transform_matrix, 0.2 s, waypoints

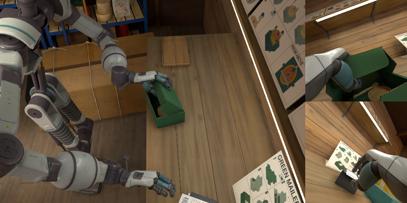R 647 -581 104, 72 -21 -66, 64 -18 75, 27, tips 21 34 153, 33 82 154, 9 82 154. L 603 -13 120, 69 -19 -70, -72 -19 -66, 41, tips 21 -31 152, 34 -94 154, 9 -92 154. Base. Camera 693 -1173 1278, -9 68 -73, 100 7 -5
right matrix: 0.279 0.639 0.717 0.647 0.960 -0.179 -0.214 -0.581 -0.009 0.748 -0.664 0.104; gripper: 0.027; thumb: 0.021 0.034 0.153; index: 0.033 0.082 0.154; middle: 0.009 0.082 0.154
left matrix: 0.009 -0.722 0.692 0.603 -0.963 -0.192 -0.189 -0.013 0.270 -0.665 -0.697 0.120; gripper: 0.041; thumb: 0.021 -0.031 0.152; index: 0.034 -0.094 0.154; middle: 0.009 -0.092 0.154
base: 0.000 0.000 0.000

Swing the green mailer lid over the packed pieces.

right matrix: 0.322 0.589 0.742 0.652 0.947 -0.194 -0.257 -0.589 -0.008 0.785 -0.620 0.094; thumb: 0.022 0.034 0.153; middle: 0.010 0.082 0.154
left matrix: 0.056 -0.837 0.544 0.597 -0.950 -0.211 -0.228 -0.016 0.306 -0.504 -0.808 0.111; gripper: 0.024; thumb: 0.022 -0.038 0.151; index: 0.033 -0.083 0.153; middle: 0.009 -0.082 0.152
